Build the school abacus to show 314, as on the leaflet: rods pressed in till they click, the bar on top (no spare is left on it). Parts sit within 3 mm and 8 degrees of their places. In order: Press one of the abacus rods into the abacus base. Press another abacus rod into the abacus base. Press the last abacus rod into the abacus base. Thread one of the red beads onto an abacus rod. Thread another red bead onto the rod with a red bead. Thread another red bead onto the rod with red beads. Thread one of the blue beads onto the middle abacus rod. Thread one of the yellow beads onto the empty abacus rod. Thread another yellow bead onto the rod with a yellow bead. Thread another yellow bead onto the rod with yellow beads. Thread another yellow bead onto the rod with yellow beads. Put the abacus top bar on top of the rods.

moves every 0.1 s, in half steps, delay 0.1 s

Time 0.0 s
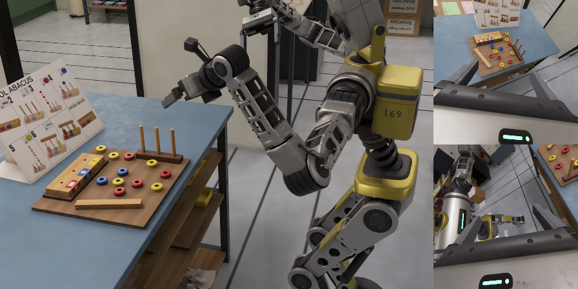C528 R529630653496559419415540533110e584640723 L475621541450561561577499564110e542646490

hold
B500500502
B500500508
B500500517
B500500526
R500500498 L500500498 B500500534
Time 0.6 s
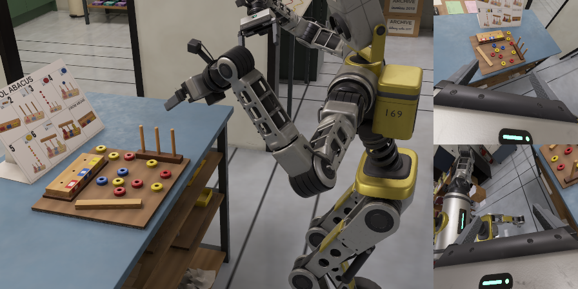C528 R527630649499559419413540529110e578640722 L478621535447561559574499567110e547646487

B500500541
L502500498 B500500548
B500500555
B500500562
R500500498 B500500567
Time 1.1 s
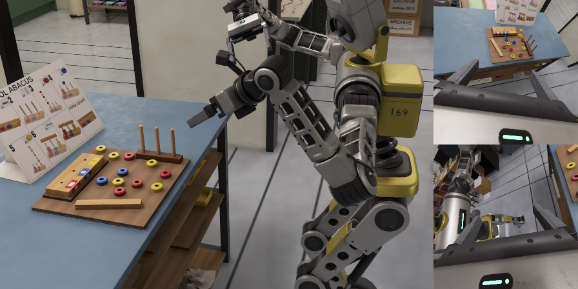C528 R520630632515559420409540512110e556640714 L493621511436561548560499580110e570646478

B500500571
L500500498 B500500575
B500500579
B500500581
B500500582
